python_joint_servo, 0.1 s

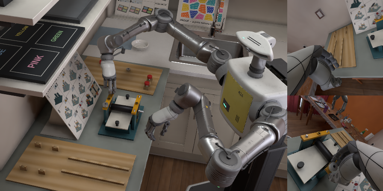R joints 89 81 -85 94 135 -64 -59, 622 -352 147, 1 -1 -100, 16 99 -1, 29, tips 15 28 134, 26 73 136, 7 72 136, -11 44 71. L joints 83 50 -63 140 62 -101 101, 526 57 183, 0 -1 -100, -100 2 0, 30, tips 15 -28 134, 25 -74 135, 7 -73 135, -11 -74 131. Torso joints 727. Base. Camera 1001 1096 1235, -29 -75 -60, -95 32 6
right.servo_j([1.560, 1.418, -1.482, 1.648, 2.359, -1.110, -1.033])
right.gripper.move(0.029)
right.move_thumb(0.015, 0.028, 0.134)
right.move_index(0.026, 0.073, 0.136)
right.move_middle(0.007, 0.072, 0.136)
right.move_ring(-0.011, 0.044, 0.071)
left.servo_j([1.440, 0.869, -1.106, 2.438, 1.075, -1.768, 1.761])
left.gripper.move(0.030)
left.move_thumb(0.015, -0.028, 0.134)
left.move_index(0.025, -0.074, 0.135)
left.move_middle(0.007, -0.073, 0.135)
left.move_ring(-0.011, -0.074, 0.131)
torso.move(0.727)
base.move(0.000, 0.000, 0.000)

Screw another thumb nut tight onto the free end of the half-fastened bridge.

right.servo_j([1.515, 1.311, -1.395, 1.478, 2.421, -1.392, -1.353])
right.gripper.move(0.024)
right.move_thumb(0.016, 0.032, 0.134)
right.move_index(0.026, 0.074, 0.136)
right.move_middle(0.007, 0.068, 0.136)
right.move_ring(-0.011, 0.044, 0.070)
left.servo_j([1.441, 0.869, -1.105, 2.440, 1.077, -1.770, 1.763])
left.gripper.move(0.029)
